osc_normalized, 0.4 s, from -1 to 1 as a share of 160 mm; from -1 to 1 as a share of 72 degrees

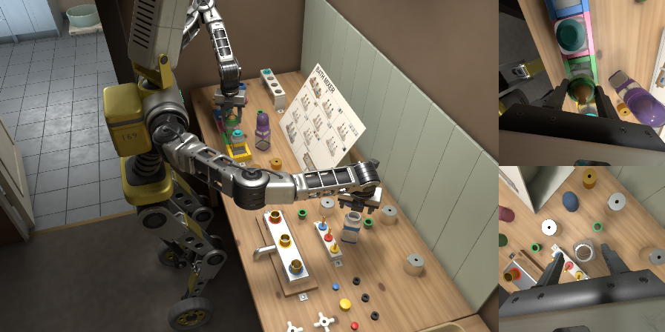R 528 -451 148, 19 28 -94, 83 -56 0, 70. L 298 109 124, 0 0 -100, 90 -43 0, 49. Base. Camera 24 -1117 1076, 19 70 -69, 96 -29 -3

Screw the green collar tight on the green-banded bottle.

[0.000, 0.000, 0.000, 0.000, 0.000, 0.000, -0.27, 0.001, -0.001, -0.003, 0.000, 0.000, -0.689, 0.20, 0.000, 0.000, 0.000]
